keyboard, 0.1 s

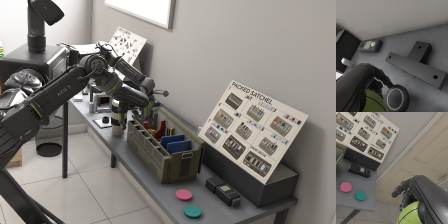R -39 446 966, 17 99 4, 96 -17 20, 45, tips 15 6 124, 15 87 125, 6 44 74, -10 40 66, -21 39 60. L -14 768 1816, -5 100 0, -19 -1 -98, 30, tips 15 -16 124, 15 -79 125, 6 -44 64, -9 -41 57, -21 -41 52. Base. Camera 814, 5 38 92, 99 -12 0

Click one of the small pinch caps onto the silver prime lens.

L> d1 r23 s1 x15 middle 0 -1 -1 ring -1 -1 0
